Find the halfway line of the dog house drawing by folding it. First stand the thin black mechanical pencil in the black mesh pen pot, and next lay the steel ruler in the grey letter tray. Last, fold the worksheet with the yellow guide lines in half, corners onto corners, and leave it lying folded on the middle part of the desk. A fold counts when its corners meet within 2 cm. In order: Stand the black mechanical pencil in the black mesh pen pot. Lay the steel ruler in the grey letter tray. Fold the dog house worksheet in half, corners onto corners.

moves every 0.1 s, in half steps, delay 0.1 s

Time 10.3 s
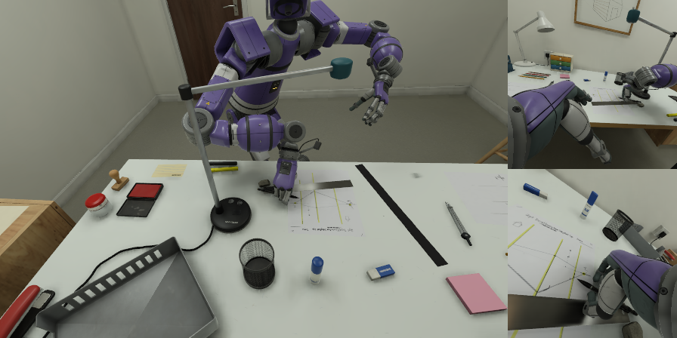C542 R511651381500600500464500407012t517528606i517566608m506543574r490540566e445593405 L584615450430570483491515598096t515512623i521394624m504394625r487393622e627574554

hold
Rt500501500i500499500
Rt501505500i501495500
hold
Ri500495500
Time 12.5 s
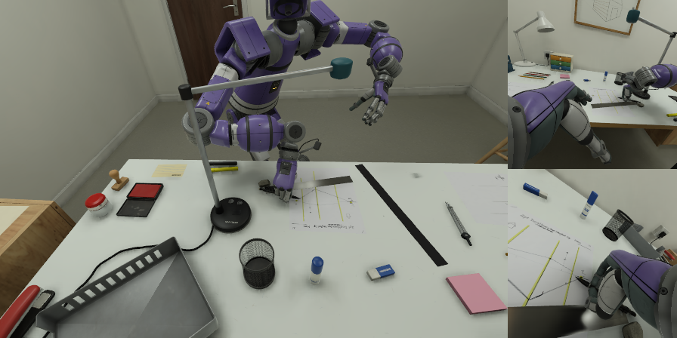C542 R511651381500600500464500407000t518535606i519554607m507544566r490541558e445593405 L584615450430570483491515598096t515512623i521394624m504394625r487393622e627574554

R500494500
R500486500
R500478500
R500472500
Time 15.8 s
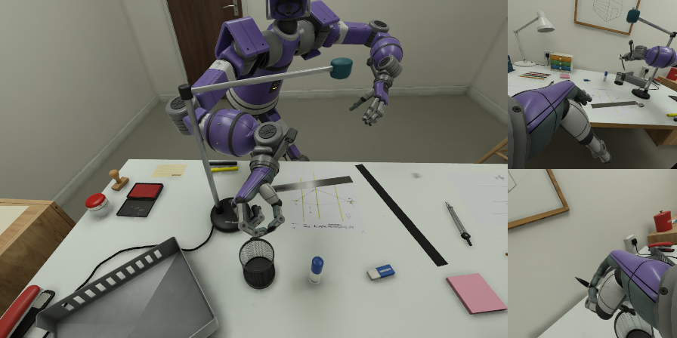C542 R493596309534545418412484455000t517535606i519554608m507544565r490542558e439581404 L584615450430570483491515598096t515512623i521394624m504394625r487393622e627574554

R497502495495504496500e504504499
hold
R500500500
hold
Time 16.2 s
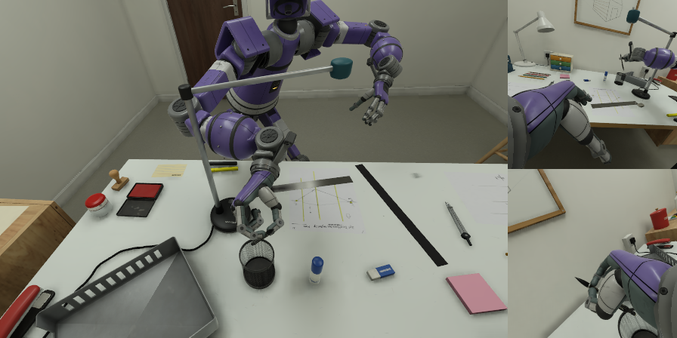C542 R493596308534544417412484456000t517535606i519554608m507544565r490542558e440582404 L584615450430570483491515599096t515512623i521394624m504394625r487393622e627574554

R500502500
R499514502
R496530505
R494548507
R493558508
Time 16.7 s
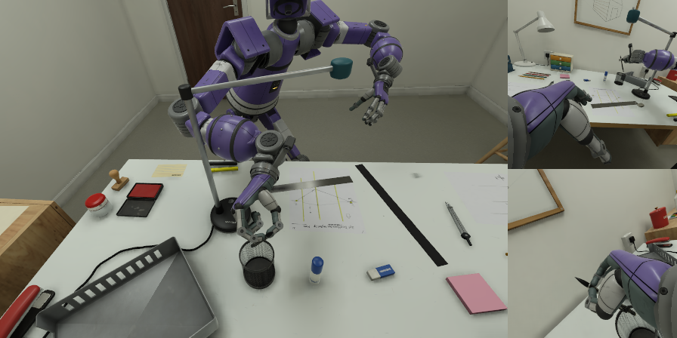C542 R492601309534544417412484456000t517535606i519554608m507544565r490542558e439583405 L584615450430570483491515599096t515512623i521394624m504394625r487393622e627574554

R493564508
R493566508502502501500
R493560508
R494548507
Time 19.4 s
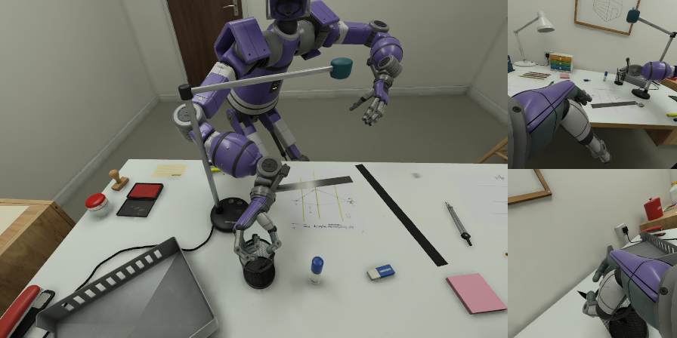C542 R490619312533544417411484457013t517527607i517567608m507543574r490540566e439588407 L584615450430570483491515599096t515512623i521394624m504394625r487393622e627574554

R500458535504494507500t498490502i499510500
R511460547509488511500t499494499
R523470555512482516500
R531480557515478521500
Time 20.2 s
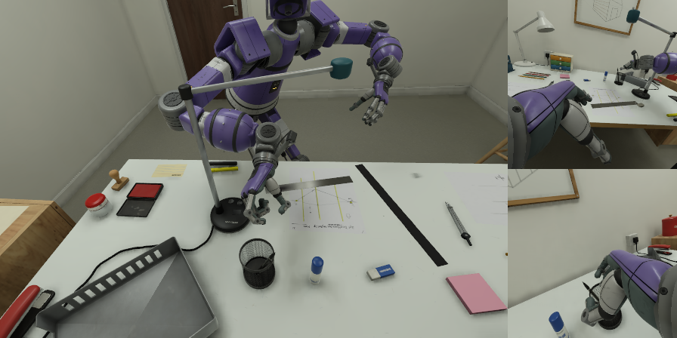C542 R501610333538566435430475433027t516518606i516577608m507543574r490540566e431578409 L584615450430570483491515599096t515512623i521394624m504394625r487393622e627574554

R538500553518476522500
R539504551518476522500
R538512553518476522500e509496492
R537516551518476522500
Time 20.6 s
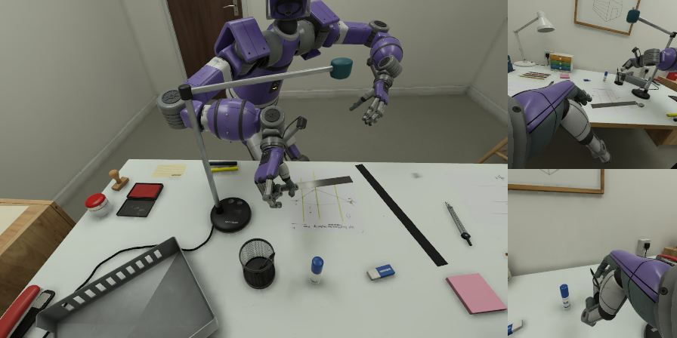C542 R509611345536580451446474420027t516518606i516577608m507543574r490540566e432577408 L584615450430570483491515599096t515512623i521394624m504394625r487393622e627574554

R538518553518476522500
R541518552518476522500
R539518551518476522500
R539518551518476522500
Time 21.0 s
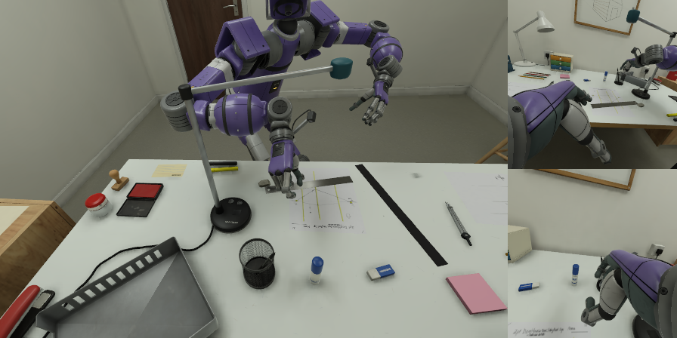C542 R516615355530589466463478410027t516518606i516577608m507543574r490540566e437580405 L584615450430570483491515599096t515512623i521394624m504394625r487393622e627575554

R536520555516476522500
R536526561518474524500
R530534567516474524500
R525540576516476522500
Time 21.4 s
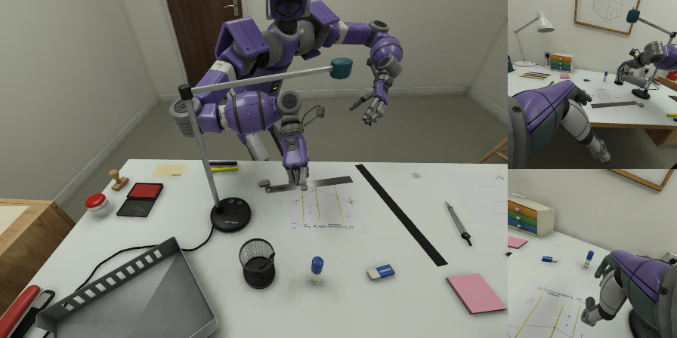C542 R523620367519596482483485403027t516518606i516577608m507543574r490540566e443584403 L584615450430570483491515599096t515512623i521394624m504394625r487393622e627574554

R522546582515476521500e529522494
R518546579515476521500e529520494
R517540570511478518500e526520495
R514534558511482514500
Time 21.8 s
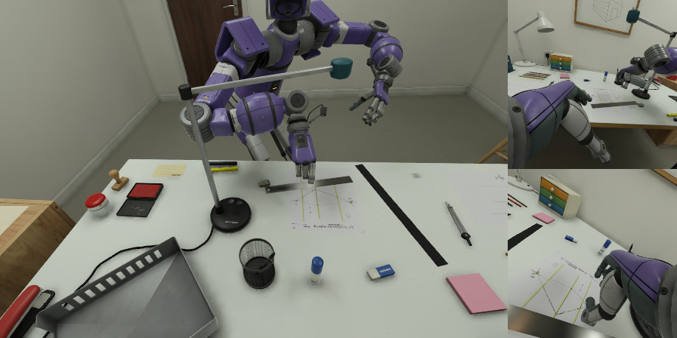C542 R527630385505600495503495400027t516518606i516577608m507543574r490540566e449588402 L584615450430570483491515599096t515512623i521394624m504394625r487393622e627574554

R510524545507488511500
R505518531506492508500
R504510516
hold
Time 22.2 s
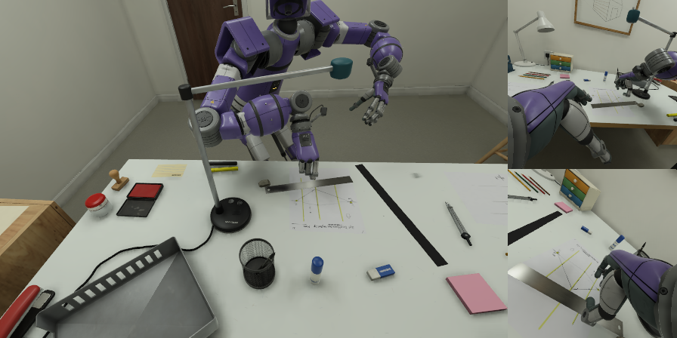C542 R529634392500600500510500400027t516518606i516577608m507543574r490540566e452591401 L584615450430570483491515599096t515512623i521394624m504394625r487393622e627574554

hold
hold
R499512502
R501528502
R503542505
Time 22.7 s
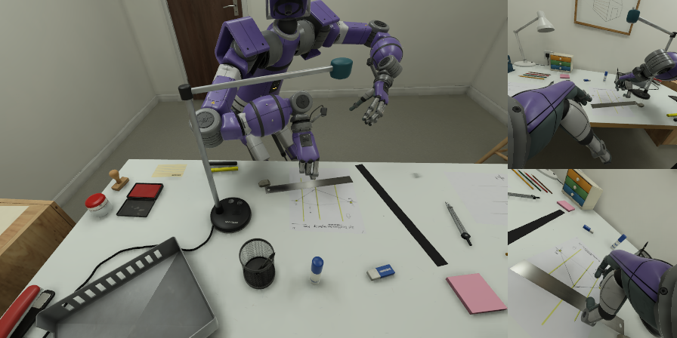C542 R529636393500600500510500400027t516518606i516577608m507543574r490540566e452593402 L584615450430570483491515599096t515512623i521394624m504394625r487393622e627574554

R503550505
R501550504
R499546502
R500536500
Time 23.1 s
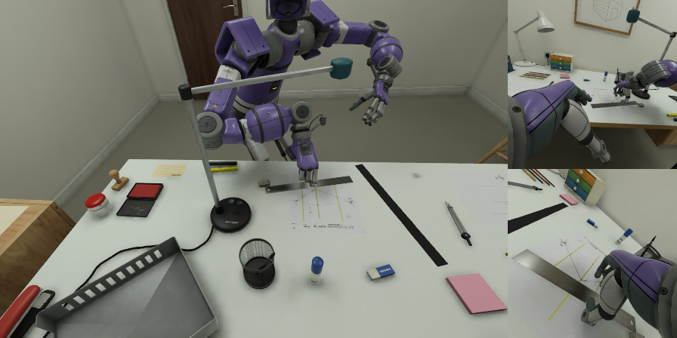C542 R529645393500600500510500400027t516518606i516577608m507543574r490540566e452597404 L584615450430570483491515599096t515512623i521394624m504394625r487393622e627574554

R500524500
R500512500
R500504500
hold
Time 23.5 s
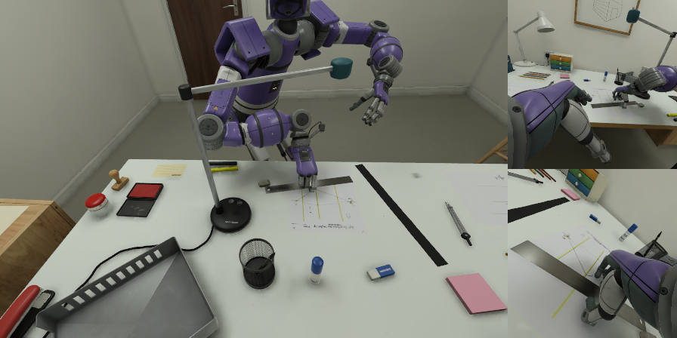C542 R529650393500600500510500400027t516518606i516577608m507543574r490540566e452598405 L584615450430570483491515598096t515512623i521394624m504394625r487393622e627574554

hold
R500502500
R500506500
R500508500e501498498
R500510500e501498498
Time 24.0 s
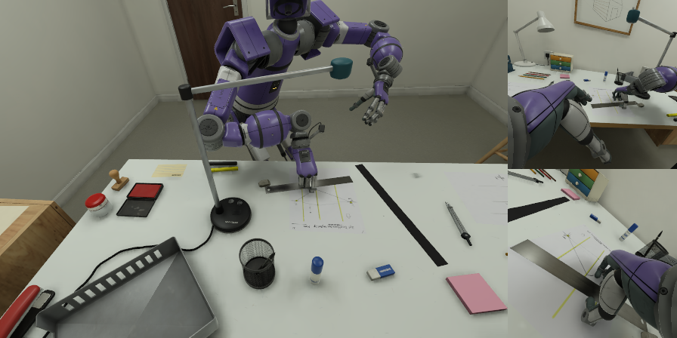C542 R529651393500600500510500400027t516518606i516577608m507543574r490540566e452598405 L584615450430570483491515599096t515512623i521394624m504394625r487393622e627574554

R500510500
R500510500
R500500500
Rt501499500
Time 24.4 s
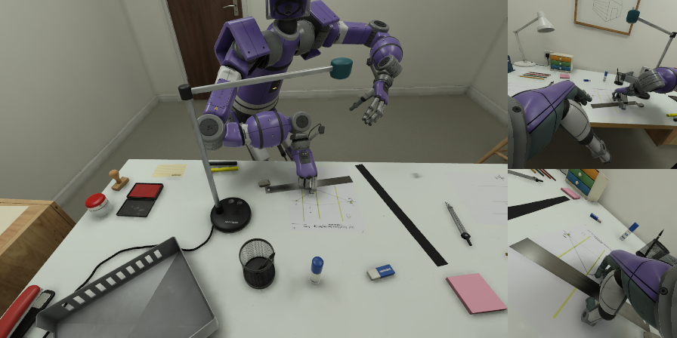C542 R529651393500600500510500400027t516518606i516577607m507543574r490540566e452598405 L584615450430570483491515598096t515512623i521394624m504394625r487393622e627574554

hold
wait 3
Rt500501500i500498500
Rt500505500i500495500
hold
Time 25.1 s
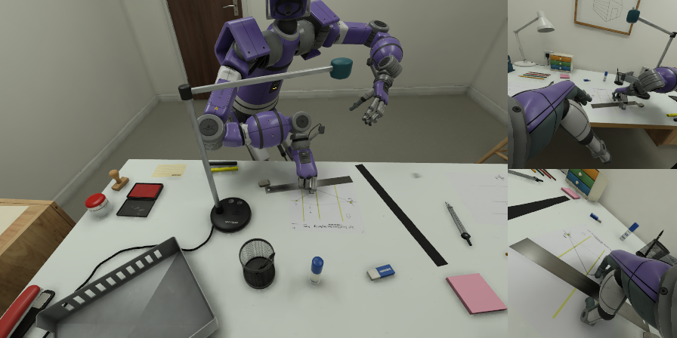C542 R529651393500600500510500400025t516519606i516575608m507543574r490540566e452598405 L584615450430570483491515599096t515512623i521394624m504394625r487393622e627574554

R500502500t500504500i500495500
Ri500495500
hold
Rt500497500i501495500
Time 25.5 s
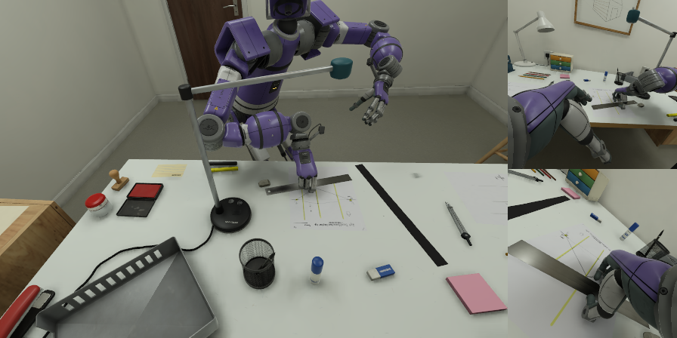C542 R529651393500600500510500400019t516522606i517569607m507543574r490540566e452598405 L584615450430570483491515598096t515512623i521394624m504394625r487393622e627574554

Ri501495500
Rt500497500
R500502500i500496500
Ri500496500
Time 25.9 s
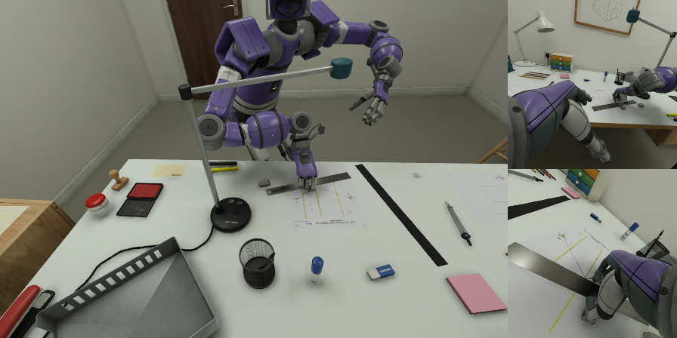C542 R529651393500600500510500400020t516519606i518564607m507543574r490540566e452598405 L584615450430570483491515598096t515512623i521394624m504394625r487393622e627574554

Ri500496500
Ri500495500
R499504502t500503499i500498499
Rt500506499i501496498m500500497r500500497
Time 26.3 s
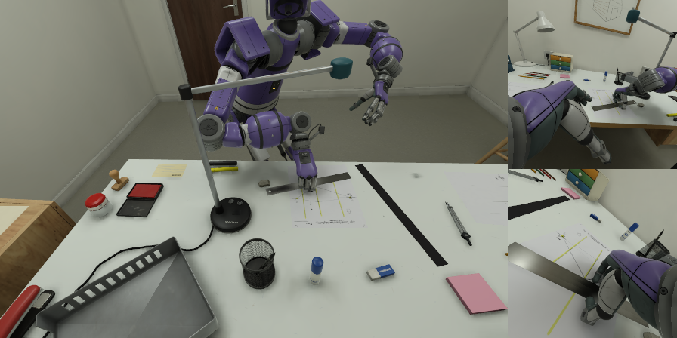C542 R529651393500600500510500400019t517519607i518563608m507543574r490540566e452598405 L584615450430570483491515598096t515512623i521394624m504394625r487393622e627574554

R499502502t500507499
Rm500500497r500500497
Ri501493497m500500497r500500497
Rt500504498i501492497m500500497
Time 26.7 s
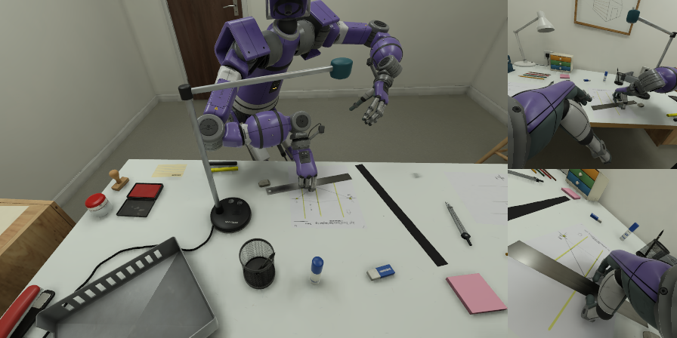C542 R529651394500600500510500400017t517522608i518565608m507544570r490541562e452598405 L584615450430570483491515598096t515512623i521394624m504394625r487393622e627574554

Rm500500497r500500497
hold
R500500500i501491497m500500497r500501497
R500496500
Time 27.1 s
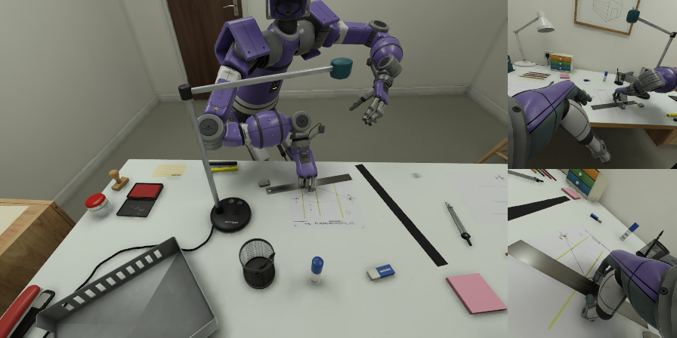C542 R529651394500600500510500400017t518522608i517565609m507544566r490541558e452598405 L584615450430570483491515599096t515512623i521394624m504394625r487393622e627574554

R501490498t499505497m500500497r500501498
R501480498
R500474500m500501498r500501498
R500460500
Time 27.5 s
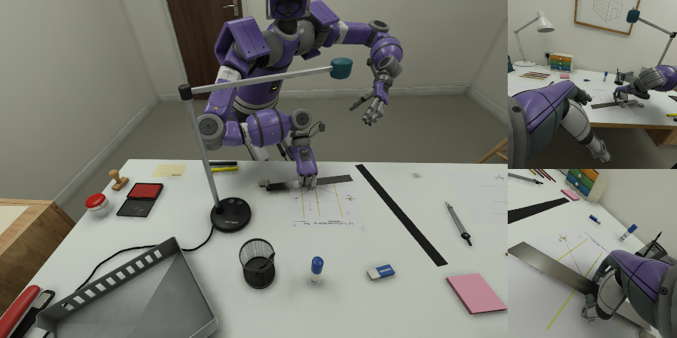C542 R529647394500600500510500400017t518523608i517566610m507544563r490542556e452597404 L584615450430570483491515598096t515512623i521394624m504394625r487393622e627574554

R500450500
R501458498
hold
hold
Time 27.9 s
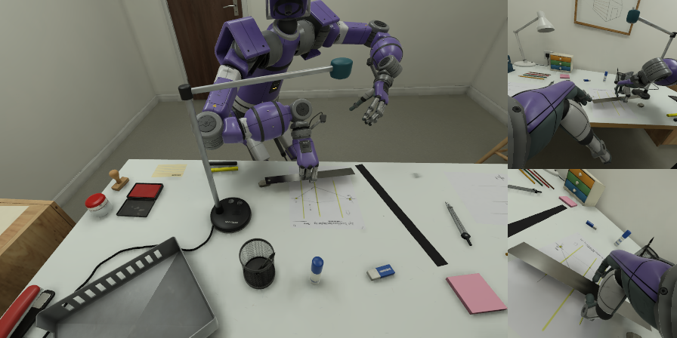C542 R529640393500600500510500400017t518523608i517566610m507545563r490543556e452595403 L584615450430570483491515598096t515512623i521394624m504394625r487393622e627574554

R500500500
R498500499
R485494500506498500500
R468490497512498502500
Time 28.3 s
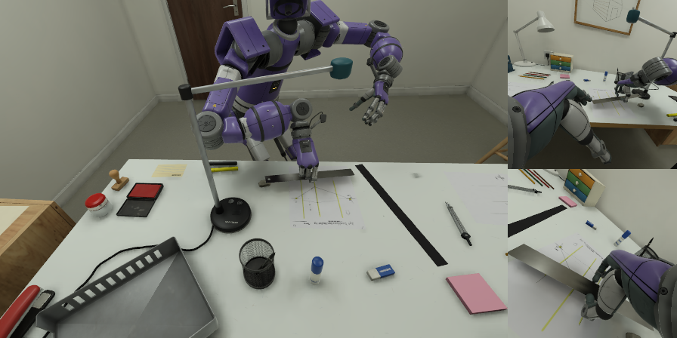C542 R528640393500600501510501401017t518523608i517566610m507545563r490543556e451594403 L584615450430570483491515599096t515512623i521394624m504394625r487393622e627574554

R446484492520498504500
R431482492525496506500
R416476489530494505500
R405472490534494506500
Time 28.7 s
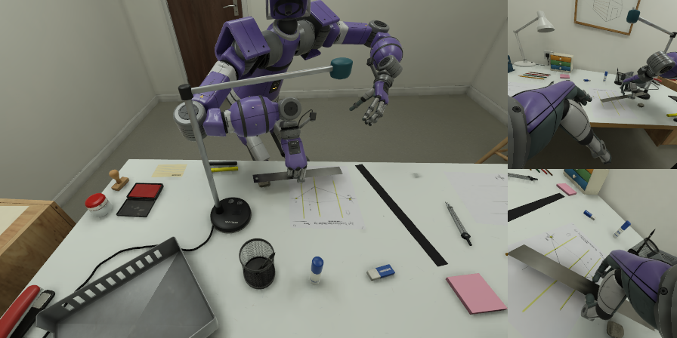C542 R512636393496598521513521403017t518523608i517566610m507545563r490543556e437582406 L584615450430570483491515599096t515512623i521394624m504394625r487393622e627574554

R397470490536494506500
R400472493534494506500
R399478495530494505500
R396484500525494506500
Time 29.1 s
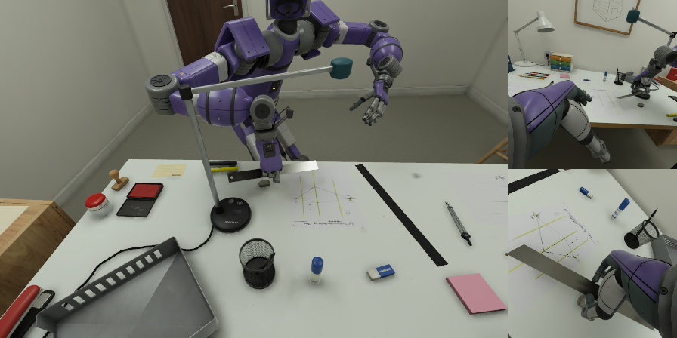C542 R491630393492590542516543411017t518523608i517566610m507545563r490543556e421563416 L584615450430570483491515599096t515512623i521394624m504394625r487393622e627574554

R395492508522494504500e455424560
R394496514517494505500e460430563
R395498517515492505500
R397500515513492504500
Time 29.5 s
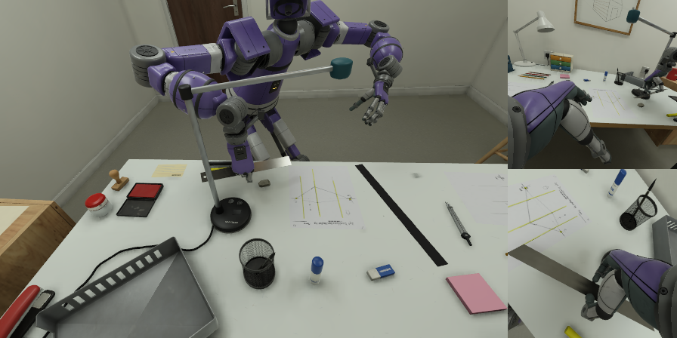C542 R472629396488585551519552417017t518523608i517566610m507545563r490543556e413547429 L584615450430570483491515598096t515512623i521394624m504394625r487393622e627574554

R396500513513492504500
R393498510511494503500
R395494496508494502500
R401488477502492501500e489482536
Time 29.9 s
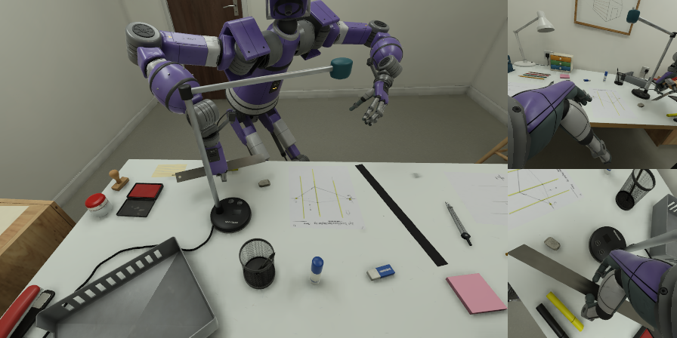C542 R448628397484581557522559422017t518523608i517566610m507545563r490543556e411538439 L584615450430570483491515598096t515512623i521394624m504394625r487393622e627574554

R411482455496492499500e490496526
R422478439489494497500e490506518
R425474430484496497500
R428474428484496497500
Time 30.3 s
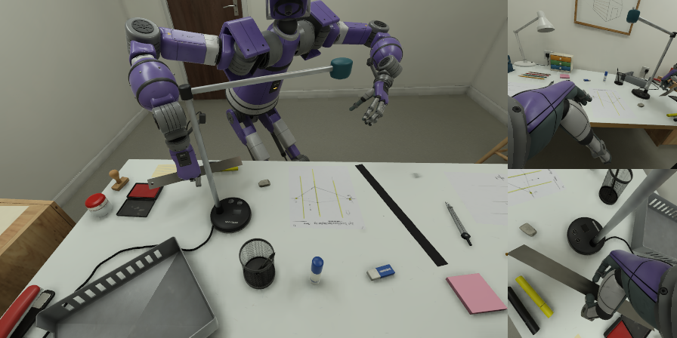C542 R431624385484585549526552419017t518523608i517566610m507545563r490543556e409538443 L584615450430570483491515598096t515512623i521394624m504394625r487393622e627574554

R426474426485496495500
R428474426485496495500
R428474426485496495500
R430474427485496495500
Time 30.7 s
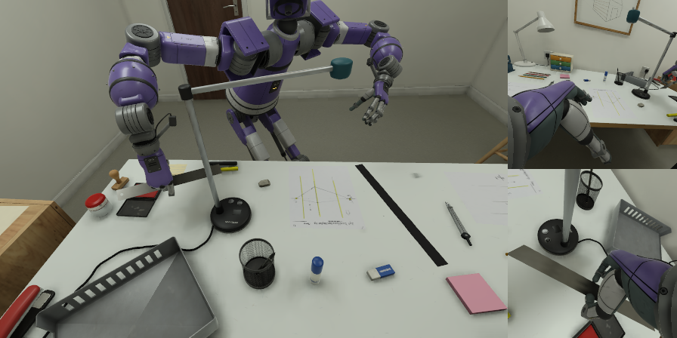C542 R418619371485590541530544415017t518523608i517566610m507545563r490543556e408542441 L584615450430570483491515598096t515512623i521394624m504394625r487393622e627574554

R436472422480498496500
R446468417478500496500
R469466414474504496500
R490464407470510497500
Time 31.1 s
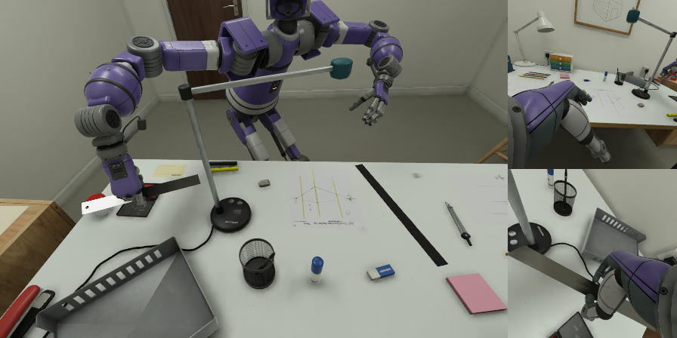C542 R406612352489596525530527409017t518523608i517566610m507545563r490543556e410548434 L584615450430570483491515598096t515512623i521394624m504394625r487393622e627574554

R506462404466514496500
R512460403466516496500
R515460407466516494500
R515462407466516494500
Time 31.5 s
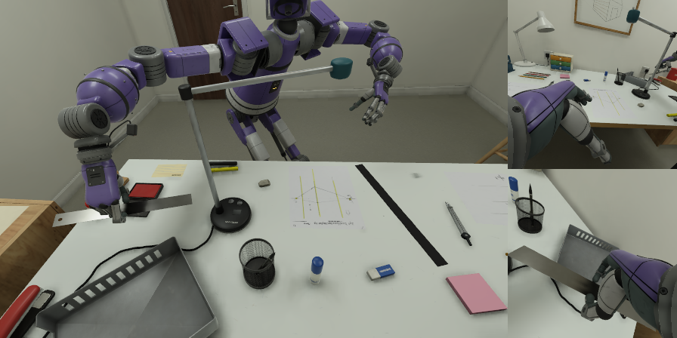C542 R408604332494600503520504402017t518523608i517566610m507545563r490543556e413553427 L584615450430570483491515598096t515512623i521394624m504394625r487393622e627574554

R516462405464516495500
R516462405464516495500
R517462407466514496500
R517462407466514494500
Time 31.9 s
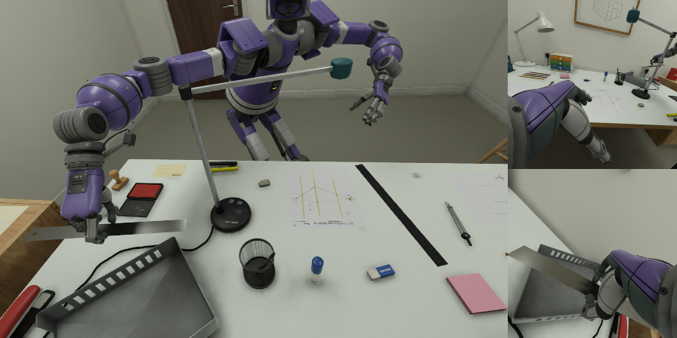C542 R411597311496598480510480402017t518523608i517566610m507545563r490543556e419559419 L584615450430570483491515598096t515512623i521394624m504394625r487393622e627574554

R515466415468514495500
R514472425472514496500
R512476439478510498500
R510482453484508499500
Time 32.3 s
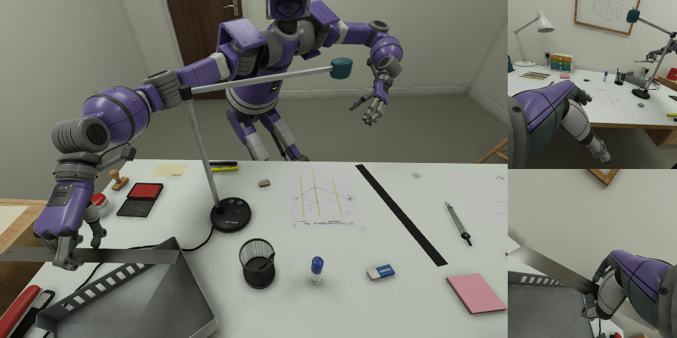C542 R413592298497594465501465406017t518523608i517566610m507545563r490543556e429564409 L584615450430570483491515598096t515512623i521394624m504394625r487393622e627574554

R506488473489504501500
R502494488494502500500
hold
R500500500
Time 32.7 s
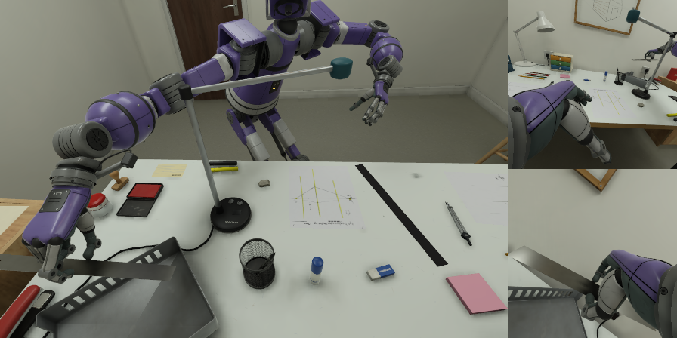C542 R414590294497592460499460408017t518523608i517566610m507545563r490543556e432565406 L584615450430570483491515598096t515512623i521394624m504394625r487393622e627574554

hold
hold
R500506500 L500506500e498514499
R500520500e501520498 L500520500e497536503
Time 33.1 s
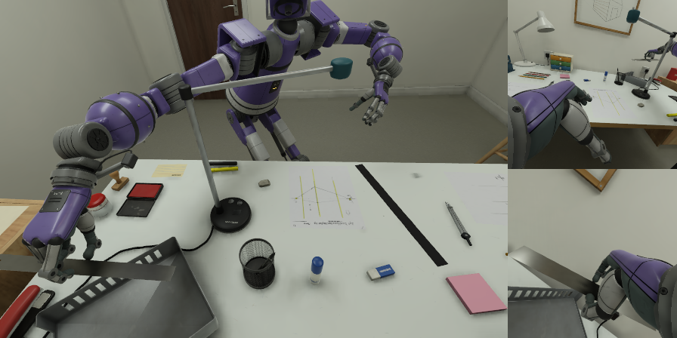C542 R414591294496592460499460408017t518523608i517566610m507545563r490543556e432565406 L584616450430570483491515599096t515512623i521394624m504394625r487393622e627575554

R501536498e503540497 L500536500e495558503
R501548498e501552498 L500548500e495568503
R500558500e498558499 L500558500e495574503
R499554502e498556501 L500556500e495570503
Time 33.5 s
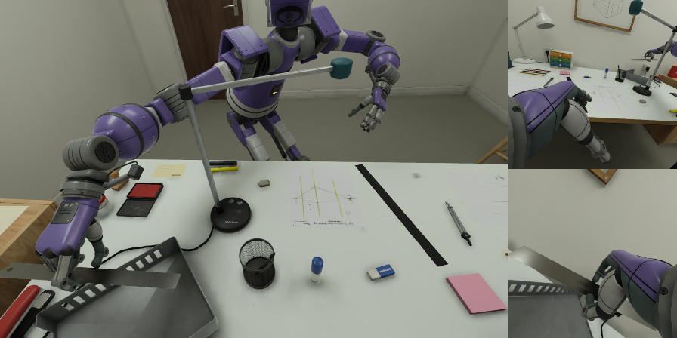C542 R414600294496592460500460408017t518523608i517566610m507545563r490543556e432575406 L584625450430570483491514599096t515512623i521394624m504394625r487393622e626588555

R500544500e498548499 L500544500502500501500e498556501
R500540500502500501500e498542499 L500540500e500552500
R500542500e498546499 L500542500e500556500
R500546500500500500500e496552501 L500546500e498560501
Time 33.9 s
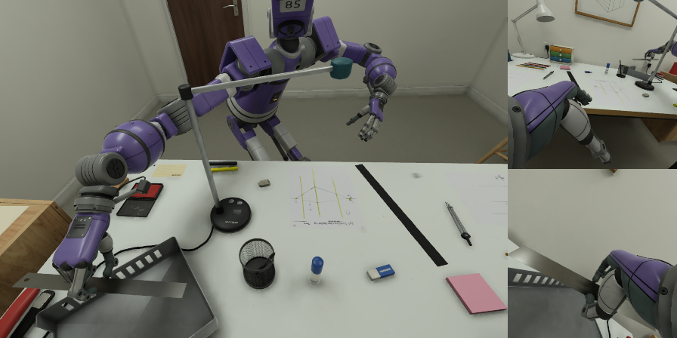C542 R414609294496592461500461408017t518523608i517566610m507545563r490543556e431585406 L584635450430570484491514599096t515512623i521394624m504394625r487393622e626600555

R500548500e496554501 L500548500e498562501
R500544500e496552501 L500546500498500499500e498562501
R500538500e496548501 L500538500e498560501
R499526502e498542499 L500526500e498552501
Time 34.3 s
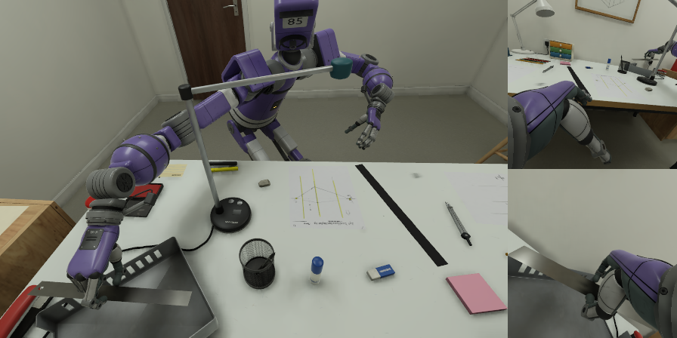C542 R414620294496592461500461408017t518523608i517566610m507545563r490543556e431595406 L584645450430570483491514599096t515512623i521394624m504394625r487393622e625613555

Re500528500 L500512500e496536501
Le496518501
hold
hold
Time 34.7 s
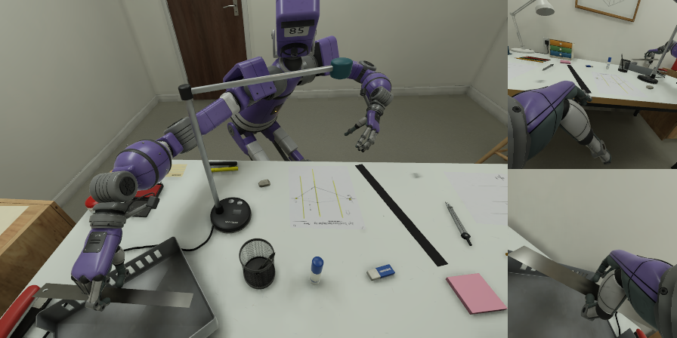C542 R414620294496592460500460408017t518523608i517566610m507545563r490543556e431599406 L584645450430570483491514599096t515512623i521394624m504394625r487393622e625618556

hold
R500518487496500501500
R499536477491502502500
R501560477
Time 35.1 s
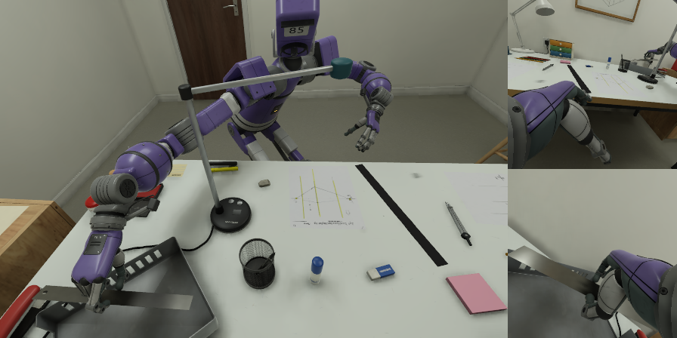C542 R414623292496591458500458409017t518523608i517566610m507545563r490543556e433601404 L584645450430570483491514599096t515512623i521394624m504394625r487393622e625618556

R500572485496502501500
R500578494
R499572498
R500558500 L500500500
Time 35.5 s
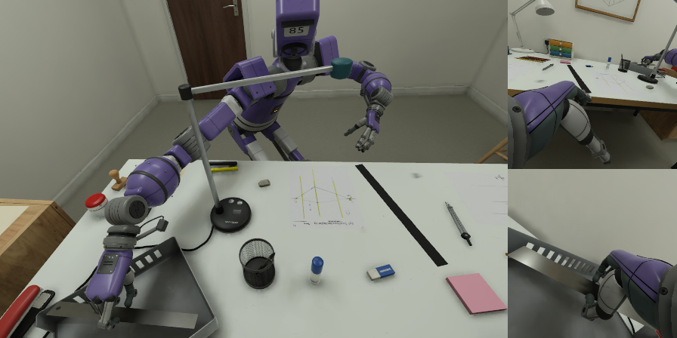C542 R413638290495590456499456410017t518523608i517566610m507545563r490543556e437607403 L584645450430570483491514599096t515512623i521394624m504394625r487393622e625618556

R500540500499500502500
R500522500
hold
hold
